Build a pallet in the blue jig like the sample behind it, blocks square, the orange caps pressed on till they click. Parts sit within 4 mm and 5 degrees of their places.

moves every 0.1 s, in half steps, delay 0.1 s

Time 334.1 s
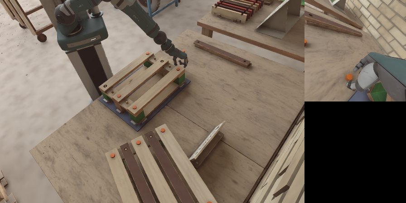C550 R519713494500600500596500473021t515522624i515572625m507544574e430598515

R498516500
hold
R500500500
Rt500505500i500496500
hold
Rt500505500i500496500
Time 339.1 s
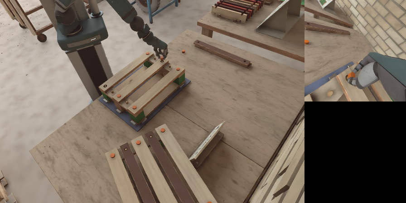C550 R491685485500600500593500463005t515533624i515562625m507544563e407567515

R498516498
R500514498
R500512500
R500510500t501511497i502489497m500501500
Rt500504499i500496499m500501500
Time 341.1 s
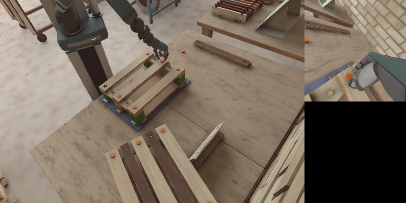C550 R491686485500600500593500463013t515527624i515567625m506543571e408568514

R525500487m500500502
R528506486500502500500m500500502
R523510489m500501502
R512516494
R502522498
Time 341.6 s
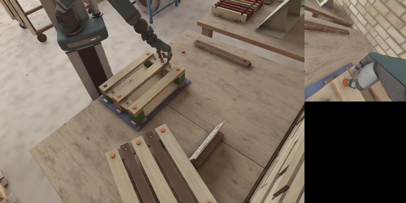C550 R496687482500600500593500462013t515527624i515567625m506543573e411571513

R496530501
R494538501500500500500
R496538501t501500501
hold
hold
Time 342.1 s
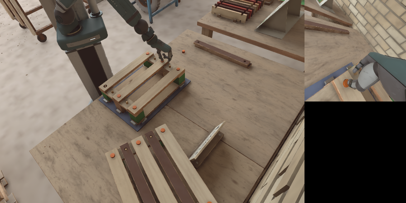C550 R496688482500600500592500462012t514528623i515567625m506543574e412572512

Rt502498502
hold
hold
R503518497t503497502
R507500495
R509474496t503497502
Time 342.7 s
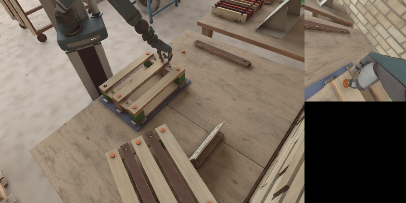C550 R497688482499600501593501462014t514526625i515567625m506543574e412572513

R505452503t503495501i500504500
R516458530498494498500t500497499
R534490561498486498500t499498499
R548524578500482500500t498500499
R551542585500482500500
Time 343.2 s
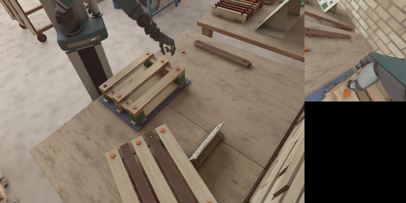C550 R502682490500600500595500468020t516522625i515571625m506544574e411570516

R549548585500484500500
R550550587500484498500
R552550587500484498500
R550550587500484500500
R548550587500484500500
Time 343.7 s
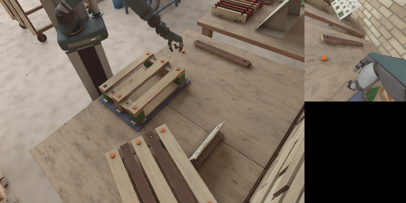C550 R515694512500600500598500483020t515522625i515571625m506544574e421580523

R548548587500484498500
R548548587500484498500
R545544582500486500500
R535536563500490500500
R523524542500494498500
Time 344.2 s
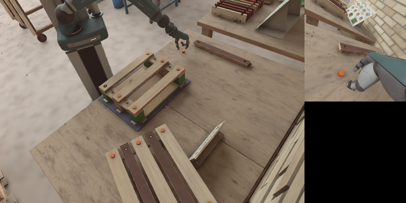C550 R526706533499600500600501496020t515522625i515571625m506544574e431594532

R511512523
hold
hold
hold
R496516501
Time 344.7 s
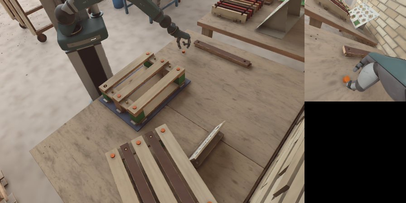C550 R528709537500600500600500498020t515522625i515571625m506544574e433598535

R494534501
R496538501
R498530500
R498516500
hold
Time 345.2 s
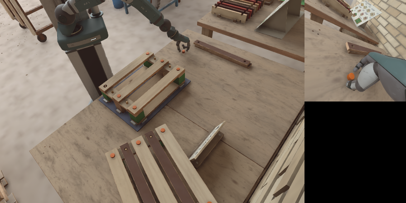C550 R528716537500600500600500498020t515522625i515571625m506544574e435602535

R500500500
Rt500506500i500496500
hold
Rt500506500
Rt500505500i500496500
Rt500505500i500496500
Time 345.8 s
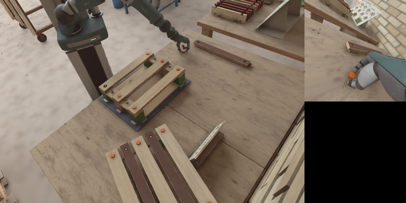C550 R528716537500600500600500498012t515528625i516567625m506544574e435603535

Rt500505500i500496500
Rt500505500i500496500
Rt500501500i499500500
Rt500506498i500494498m500500499
Rt501512496i502488496m500500497
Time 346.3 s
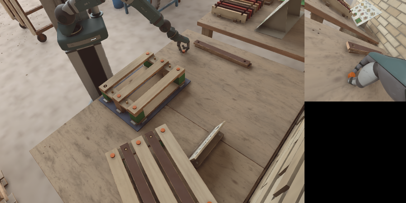C550 R528716537500600500600500498007t515532625i515565626m506544574e435603535

Rt501516494i502485495
Rt501515495m500500497
Rt501515495i502485495m500500497
Rm500500497
Rm500500497
R500498500
R500488500m500500497
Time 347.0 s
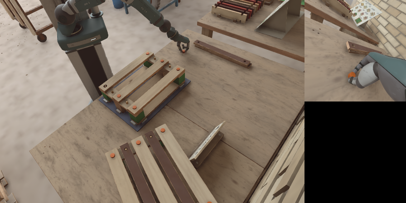C550 R528716537500600500600500498005t515534624i515563625m507544568e435603535

R502476500
R500462500
R498456500m500500497
R500458500
R500468500
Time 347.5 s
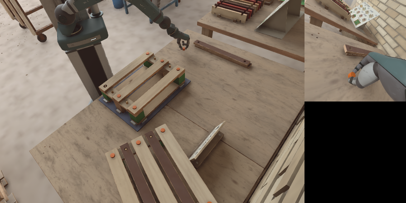C550 R528709537500600500600500498005t515534624i515563625m507544565e433598535

R500482500
hold
hold
hold
R498476500
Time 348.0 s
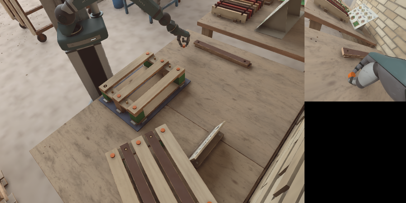C550 R528705537500600500600500498005t515534624i515563625m507544563e432595535

R495450497
R479424485500502500500
R459418470500504500500
R435436451500508500500
R416466436500512502500
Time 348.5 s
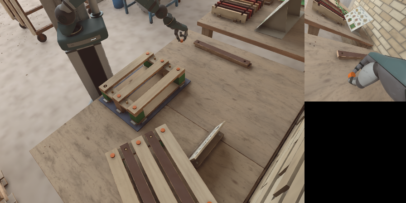C550 R522690533501600500600499496005t515534624i515563625m507544563e426584534

R407484428500514502500
R406490426500516502500
R406492426500516500500
R406492426500518500500
R404492425500518502500
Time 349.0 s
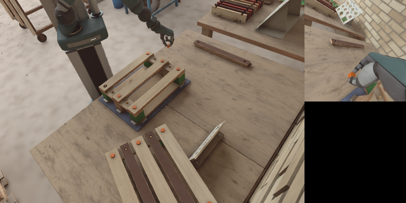C550 R499686515501600500598499483005t515534624i515563625m507544563e413569527

R404492425500520502500
R404492423500520502500
R404492423500522502500
R406492424500522502500
R406492424500524502500
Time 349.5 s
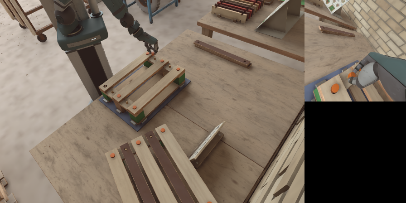C550 R475684496501600500594499465005t515534624i515563625m507544563e400560520

R404490423500524502500
R404490423500526502500
R404492423500528500500
R404492423500528500500
R403492421500528502500
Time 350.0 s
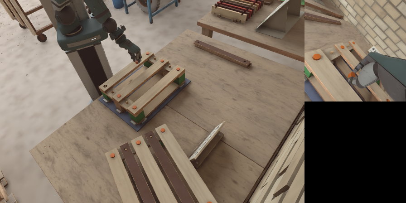C550 R452681477501600500583499445005t515534624i515563625m507544563e387555516

R403490421500530502500
R403492421500530502500
R403492419498530502500
R403492419500532502500
R403492419500532500500
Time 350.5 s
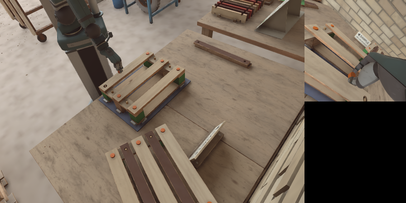C550 R429679458500600500566500425005t515534624i515563625m507544563e377552512

R404500425500530500500
R412510435498526502500
R442528458500516502500
R472538479
R492530492500502500500
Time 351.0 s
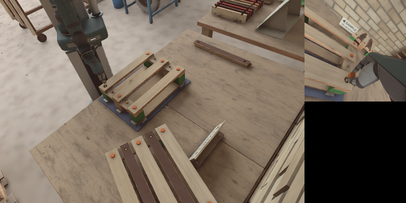C550 R410682444500600501549500413005t515534624i515563625m507544563e371552506

hold
hold
hold
hold
hold
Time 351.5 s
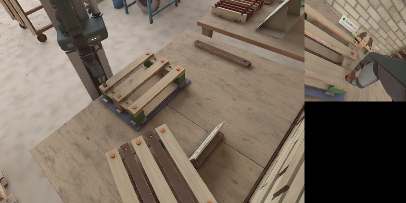C550 R410685443500600500548500412005t515534624i515563625m507544563e373554502

hold
R498510502
R498520502
R500522500500500500500
R500516500t500511497i502488497m500501500
Rt500504499i501496499
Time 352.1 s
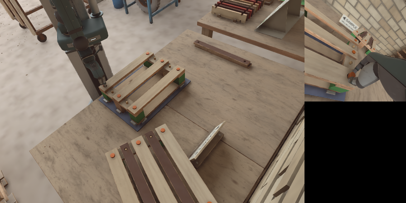C550 R410688443500600500548500412005t515534624i515563625m507544563e374556500

Rt500499500i500501500m500499500
Rt501497500i500503500m500499500
Rt501496500i500503500
Rt500497500
Ri500502500
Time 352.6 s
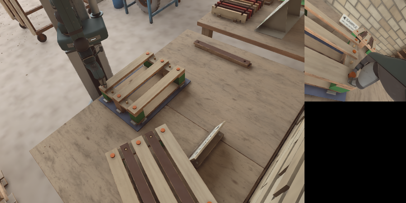C550 R410689443500600500548500412008t515531624i515566625m507544563e374556499

hold
Ri500502500
R500490500i500501500
R500482500t500499500
R500484500t500497500i500498500m500500504
Rm500500506
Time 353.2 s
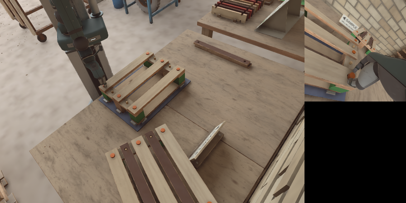C550 R410687443500600500548500412012t515529624i515568625m507544563e374555501

Ri500499500m500500508
hold
R500498500m499500505
R500494500m499500502
R500490498t500505500i500496500m500500503
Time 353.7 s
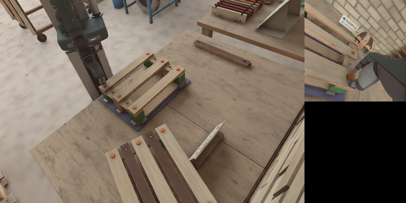C550 R410686443500600500548500412013t515527624i515567625m507543572e373555501

R499490496
R499496494
Rt500501500
Rt500503499i500497499m500500499
Rt500504500i500497500m499500500
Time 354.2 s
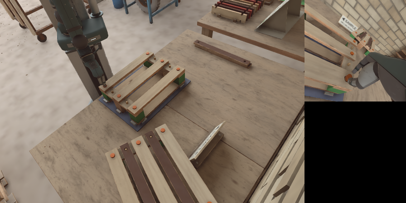C550 R410685442500600500548500412007t515531624i516563625m507543575e373554502

hold
Ri500498501
Rt500503500i500497500
Rt500504500i501496500
Rt500504500i501495500
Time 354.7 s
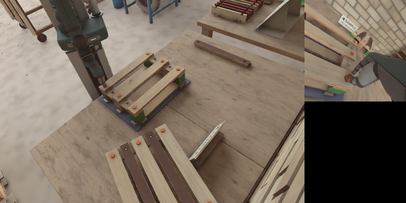C550 R410685442500600500548500412001t515535624i516560625m506543574e373554502

Rt500504500
Rt500504500i500495500
Rt499504500i500495500
R500504500t500502499i500497499
R500508500t500507498i501492498m501500498
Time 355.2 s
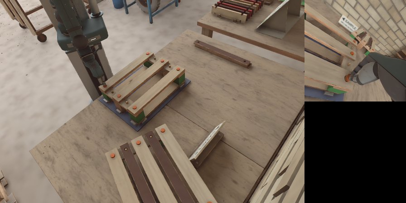C550 R410685442500600500548500412000t515541624i516554626m506543574e373554502

R502510502m501500497
R501510504
Rt501510497i502489496m500500497
Rt502512496i503486495m500500497
Rm500500497
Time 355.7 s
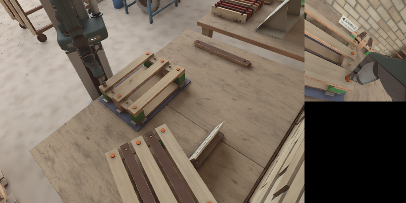C550 R410685443500600500548500412000t514543624i516553626m507543571e373555502

Rt501507498i501491497m500500497
Rt501506498m500500497
Rm500501498
Ri500492497
R498500500t501500500i500498499m500500502
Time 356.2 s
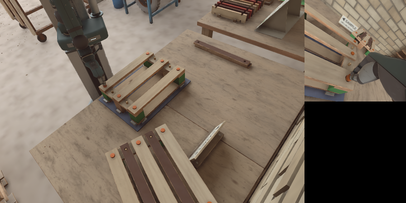C550 R410685443500600500548500412000t514543624i517553626m507544567e373555502

R500492502t501489501i499510501m500500505
R500490500t501481500i499517500m500500506
Ri499517500m500500506
Ri499510499m500500502
Rm500500502
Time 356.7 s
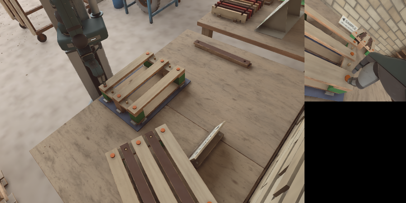C550 R410684443500600500548500412012t515528624i515567626m507544573e372554503

hold
hold
Rt499501500i500498500
Rt500507499i501494499m500500499
Rt500502500i500497500m499500500
Rt501506499i501493498m500500499
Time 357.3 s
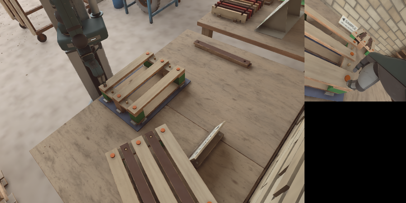C550 R410684443500600500548500412016t515525624i515568625m507544574e372554503

R500502498t500498500i500501500m500500501
R506508483t500499501
R513514468
R513522470
R506526483
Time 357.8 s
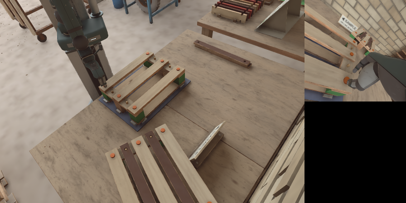C550 R411685440500600500548500412014t515527624i516567625m507544575e374556500

R499528496
R497534503
R498534502
hold
Rt500499501
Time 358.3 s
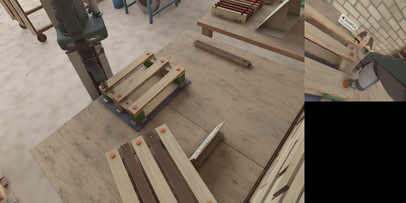C550 R412688438500600501548501412013t515527624i516567625m507544575e376557497

hold
hold
R499516494t501498501
R502498490496498499500
R508484494494494501500t501498501
R512474501491488502500t501493500i500507500
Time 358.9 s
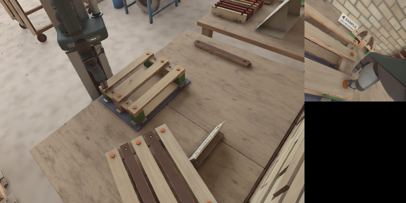C550 R413688437499600502548502412016t515525625i516567625m507544575e375557498

R518478510490480508500t500487500i500514500
R526488514487472511500
R531496515487468511500
R531496515487468511500
R531494515487468511500
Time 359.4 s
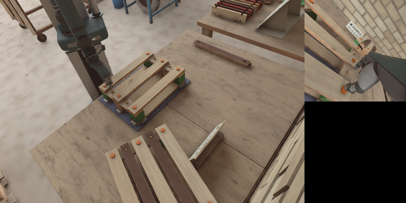C550 R418684439493599492564498423034t515513625i516580625m507544575e376556501

R531496517487468513500
R531496517487468511500
R531496517487470511500t500501500
R531496515487470511500
R529498515487472511500
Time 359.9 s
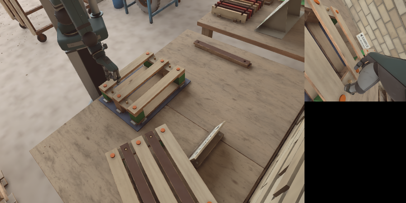C550 R425682443487596476583498445035t515512625i516581625m507544575e378555504

R524498513490478508500
R516498510493486505500
R509500506495492503500
hold
R500500500500500500500
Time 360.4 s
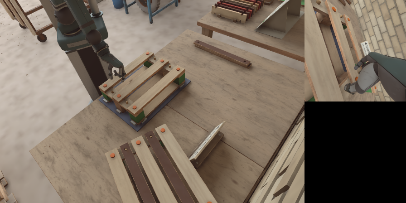C550 R430681445485593466592500460034t515513625i516581625m507544575e380555505

R500500500
B501500501
B506500506
B515500518
B527501535
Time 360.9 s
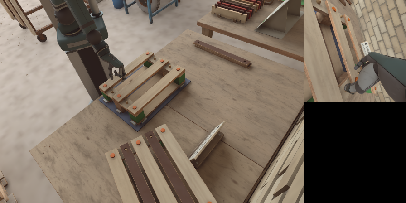C550 R430681444486593466592500460034t515513625i516581625m507544575e381555504

R502502498 B539502553
B549504566
B557505574
B563506579
R502500500 B567507583
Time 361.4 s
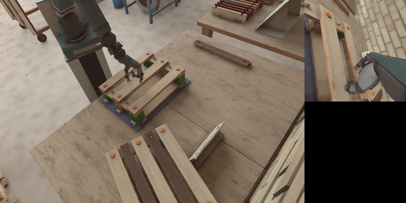C550 R458681439492593464598500478034t515513625i516581625m507544575e395555491

B570507585
B571508583
B569507579
B565507574
B559506564
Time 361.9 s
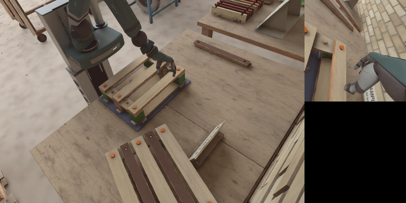C550 R501682443503593463600500507034t515513625i516581625m507544575e426555475

B552505555
B542504543
R498500500 B531503531
B520503518
B509502506
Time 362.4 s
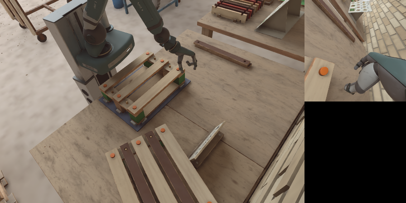C550 R527682452509593464597500525034t515513625i516581625m507544575e450555469

R498498500
hold
hold
hold
hold
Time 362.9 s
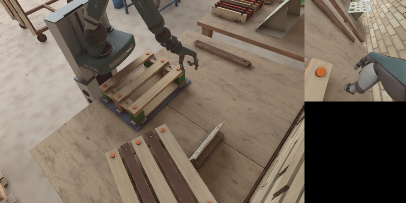C550 R528681451509593464597500525034t515513625i516581625m507544575e452555468

hold
hold
hold
hold
R515506518500496500500 B500500500
R531512538500490500500
